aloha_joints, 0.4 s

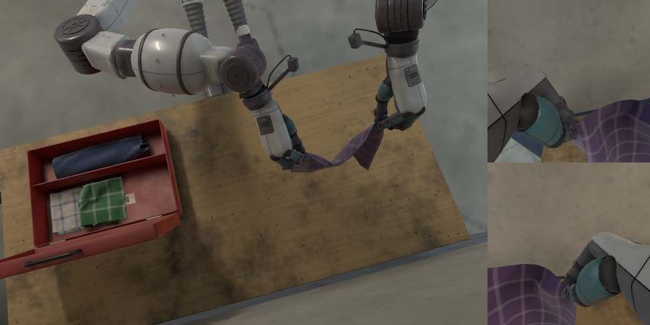R joints 147 31 -89 87 71 -66 94, 926 2 1174, 24 50 -83, 93 -36 5, 0, tips 19 51 154, 27 68 156, 6 63 153. L joints 149 38 -83 77 75 -80 55, 933 200 1224, 14 -16 -98, -97 -21 -10, 0, tips 20 -47 154, 31 -63 155, 7 -58 153. Torso joints 279. Base. Camera 1165 -187 2020, -29 6 -96, 30 95 -4
[2.595, 0.660, -1.457, 1.338, 1.309, -1.390, 0.953, 0.00, 0.020, -0.047, 0.154, 0.031, -0.063, 0.155, 0.007, -0.058, 0.153, 2.562, 0.540, -1.555, 1.510, 1.240, -1.155, 1.636, 0.00, 0.019, 0.051, 0.154, 0.027, 0.068, 0.156, 0.006, 0.063, 0.153, 0.279, 0.000, 0.000, 0.000]

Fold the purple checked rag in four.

[2.552, 0.675, -1.458, 1.339, 1.341, -1.326, 0.856, 0.00, 0.025, -0.082, 0.139, 0.028, -0.039, 0.144, 0.007, -0.049, 0.149, 2.622, 0.462, -1.614, 1.392, 1.258, -1.326, 1.521, 0.00, 0.025, 0.086, 0.138, 0.029, 0.044, 0.145, 0.007, 0.054, 0.149, 0.279, 0.000, 0.000, 0.000]
